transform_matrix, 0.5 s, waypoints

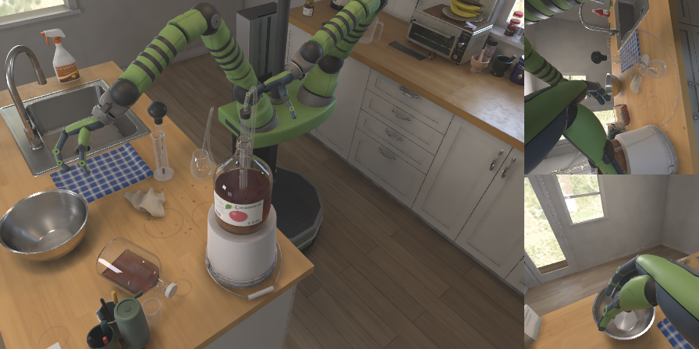R 241 -970 331, 47 -45 -76, -61 -79 10, 40, tips 15 14 147, 23 68 144, 6 68 143. L 344 -350 328, 55 -55 -64, 71 71 0, 118, tips 15 35 137, 23 -120 138, 6 -120 138. Camera 1195 -1095 1125, -55 47 -69, 61 79 5
right matrix: 0.643 -0.608 0.466 0.241 -0.418 -0.788 -0.452 -0.970 0.642 0.096 -0.761 0.331; gripper: 0.040; thumb: 0.015 0.014 0.147; index: 0.023 0.068 0.144; middle: 0.006 0.068 0.143
left matrix: -0.449 0.707 0.546 0.344 0.450 0.707 -0.546 -0.350 -0.772 0.000 -0.635 0.328; gripper: 0.118; thumb: 0.015 0.035 0.137; index: 0.023 -0.120 0.138; middle: 0.006 -0.120 0.138

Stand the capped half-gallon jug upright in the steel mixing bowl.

right matrix: 0.687 -0.651 0.324 0.240 -0.505 -0.748 -0.432 -0.992 0.523 0.133 -0.842 0.201; thumb: 0.015 0.014 0.146; middle: 0.006 0.069 0.143
left matrix: -0.452 0.707 0.544 0.375 0.455 0.707 -0.542 -0.219 -0.768 0.002 -0.641 0.338; thumb: 0.015 0.037 0.136
